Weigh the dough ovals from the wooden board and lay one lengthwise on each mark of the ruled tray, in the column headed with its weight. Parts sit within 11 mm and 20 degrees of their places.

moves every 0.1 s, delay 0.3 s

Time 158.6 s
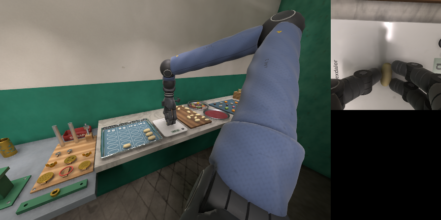C523 R505591417501600500543500410012t500482676i515517678m485516678e596474361 E444522

R467481476
R459487470
R458493469
R457496468500499501500e475492509
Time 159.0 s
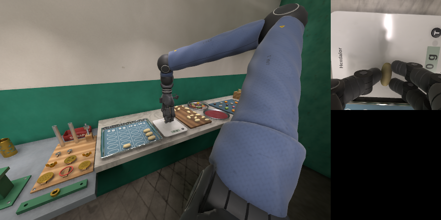C523 R497583412501600500543500410012t500482676i515517678m485516678e591470359 E444522

R457498467
R457499467
R457501468
R456502468499499501500e471508523
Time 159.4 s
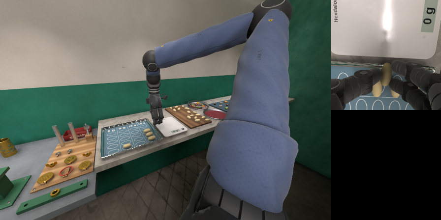C523 R479582399501600501544500410011t500482676i515517678m485516678e580465362 E444522

R457504468e470510524
R458508469e465502516
R459509469e462498512
R465515473500499501500e468512522
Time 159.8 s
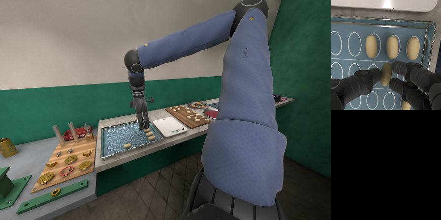C523 R458584384501600500545500411011t500482676i515517678m485516678e565464369 E444522

R475521481e476520526
R488521491
R496515496
R500507498
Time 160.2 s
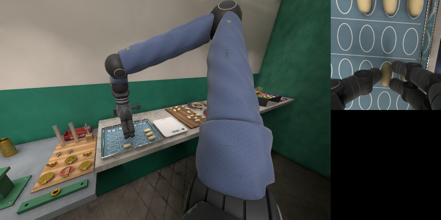C523 R446590375501600501546500411011t500482676i515517678m485516678e550465376 E444522

hold
hold
Rt500502499
Rt500501500i500499500m500499500
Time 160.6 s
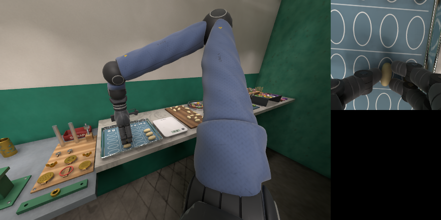C523 R445594374501600500546500411011t500482676i515517678m485516678e548467378 E444522

Rt500499500i500501500m500501500
Rt500498500i500503500m500502500
Rm500502500
hold
Ri500499500m500502500
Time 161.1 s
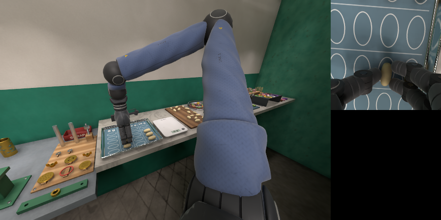C523 R445594375500600500546500411014t500481677i515518678m485517679e548468378 E444522

Ri500499500
Rt500499500
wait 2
R501488499t500497500i500503500m500503499
R504478501
R518474509500502500500
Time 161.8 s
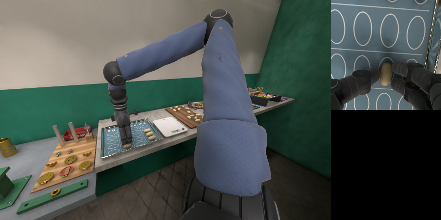C523 R445594375500600500546500411017t500479677i515519678m485519679e548468378 E444522

R532477519500503500500m500501500
R541482525500503500500
R544487528500503500500
R544491528500503499500e543519499
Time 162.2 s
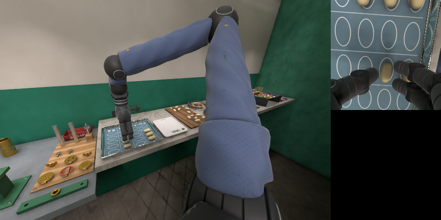C523 R452585379500600500544500410022t500477677i515521678m485522678e559467375 E444522

R544493528500503499500e537509490
R545494528501503499500e532495478
R546493528501503499500e527484469
R546494528501503499500e525490474
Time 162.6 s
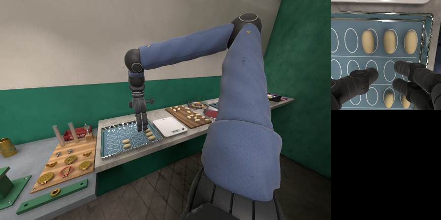C523 R468582390499600499540500408023t500477677i515522678m485522678e578474372 E444522

R546496529501503499500
R547498529501503499500
R546498529501503499500e518496481
R546497528501503498500e509485475
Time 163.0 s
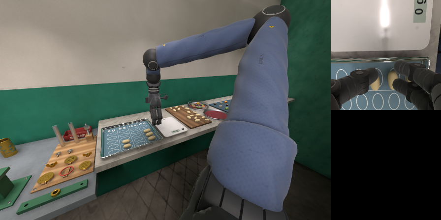C523 R487580402499600499536500407023t500477677i515522678m485522678e591471362 E444522

R546496528501503498500e509490480
R546498529501503499500e513500487
R546500530501503499500
R546500529501503499500
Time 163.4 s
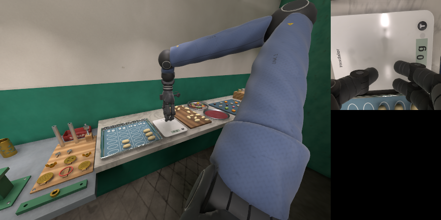C523 R507579415499600499532499405023t500477677i515522678m485522678e598469352 E444522

R545499528501503499500
R546500528501503499500
R546500528501503499500
R545501529501503499500
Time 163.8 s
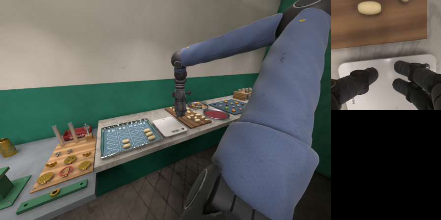C523 R526580428499600499528499404023t500477677i515522678m485522678e603470349 E444522

R545502529501503499500
R545504529501503499500
R543505527501503499500
R535507522501503499500
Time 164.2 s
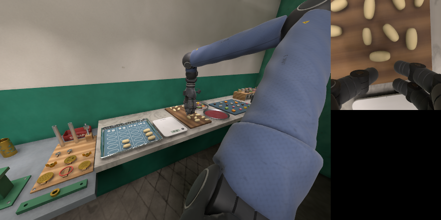C523 R546580440499600499524499403023t500477677i515522678m485522678e605471348 E444522

R525508515
R514505507
hold
hold
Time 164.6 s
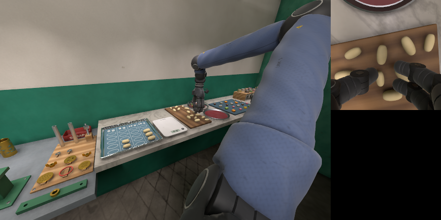C523 R562584451499600499519499402023t500477677i515522678m485522678e606474350 E444522

hold
R499503500501501499500
R498508500501502499500
R498512499
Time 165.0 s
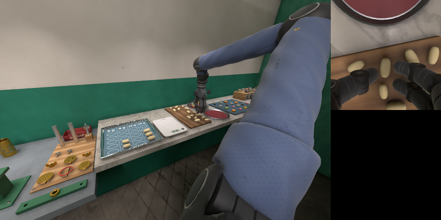C523 R565585452500600500519500402023t500477677i515522678m485522678e606474350 E444522

R500513499
R500510499
R500506499
hold
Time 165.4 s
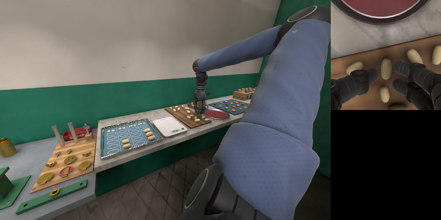C523 R564589452501600500518500402023t500477677i515522678m485522678e607476352 E444522

hold
hold
Rt500505500i500495500m500496500
hold
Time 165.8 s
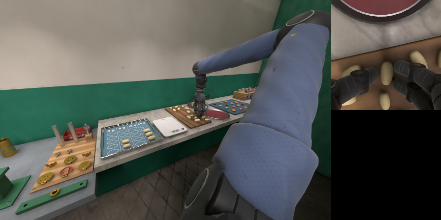C523 R564592452501600500518500402023t500477677i515522678m485522678e608477352 E444522

Rt500505500m500496500
Rt500505500i500495500m500496500
Rt500500499i500499500m500496500
Rt500501500m500499500
Rt500504498i500497499m500498499
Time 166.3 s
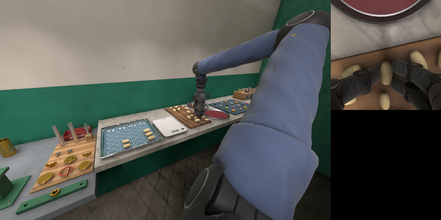C523 R564592452501600500518500402014t500481677i515517678m485518678e608477352 E444522

Rm500499499
R499493498
R497483497i500497499m500498499
R487476490500499500500
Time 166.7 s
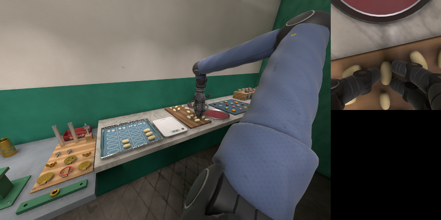C523 R564592452501600500518500402013t500482676i515517678m485517678e608477352 E444522

R470476480500498500500
R458481473500497500500
R453487470500496500500
R452492469499496500500
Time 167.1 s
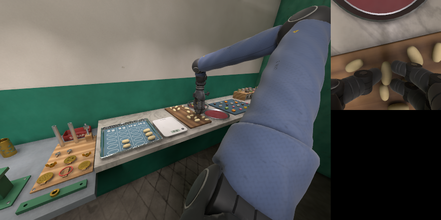C523 R560585450501600500519500402012t500482676i515517678m485517678e606473349 E444522

R452494469499497501500
R451496470499497501500
R451498469499497501500
R451501469499497501500
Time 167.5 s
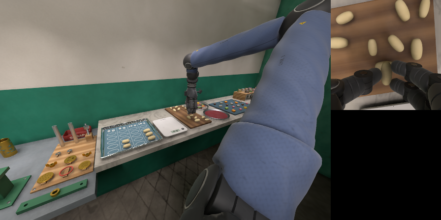C523 R540581438502600501524500403012t500482676i515517678m485517678e603470349 E444522

R451503469499497501500
R455508472499497501500e489504516
R462516476500497502500e491508518
R475520483e495512518
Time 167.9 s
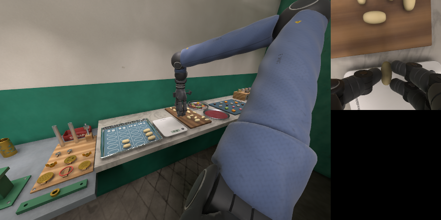C523 R516581424501600500528500404012t500482676i515517678m485517678e598470353 E444522

R489519492499499501500e500514515
R498513498499499501500e502512510
R500505499
hold
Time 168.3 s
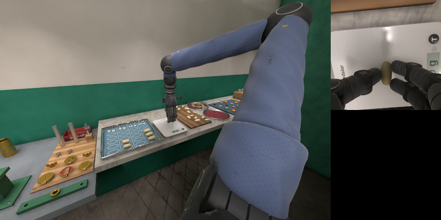C523 R505588417501600501531500405012t500482676i515517678m485517678e595473360 E444522

hold
hold
Rt500501500i500498500m500499500
Rt500501500i500499500m500499500
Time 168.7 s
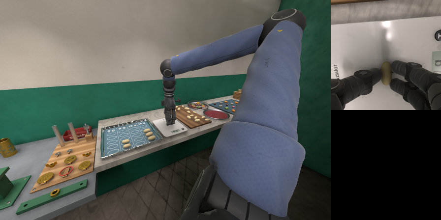C523 R505591417500600500532500405012t500482676i515517678m485517678e596474360 E444522

Rt500498500i500502500m500502500
Rt500497500i500503500m500503500
Rt500497500i500504500m500504500
Ri500504500m500502500
Rt500498500i500502500m500501500
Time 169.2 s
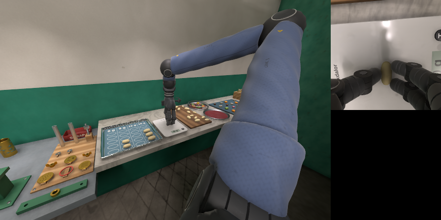C523 R505591417500600500532500405014t500481676i515518679m485518678e596474360 E444522

hold
hold
hold
hold
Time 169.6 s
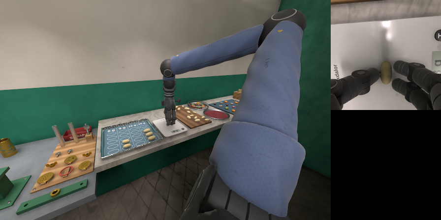C523 R505591417500600500532500405020t500478676i515521679m485521678e596474360 E444522

Rm500501500
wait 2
Rt500505500i500494499m500495500
R501499499m500495500
Ri500494500
R500499499i500495500m500495500
Rt500502499i500499499m500499499
Rt500504499i500499499m500498499
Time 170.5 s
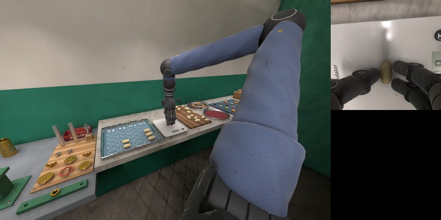C523 R505591417500600500532500405014t500481677i515517678m485518678e596474360 E444522

R500494498
R498484497t500505498i500497499m500497499
R488478493t500504499
R472479485501498500500
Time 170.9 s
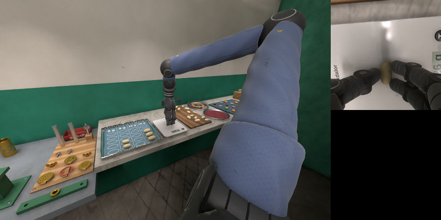C523 R505591417500600500532500405012t500482677i515516678m485517678e596474360 E444522

R460485478500497500500
R455490475500497500500
R453494475500497500500
R453496475500497501500
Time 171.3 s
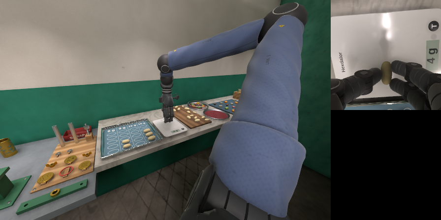C523 R496583413500600500534500406011t500483677i515516678m485517678e589469360 E444522

R453498474499497501500
R454500474499497501500
R453502474500497501500e468506522
R453503474500497501500e468509523
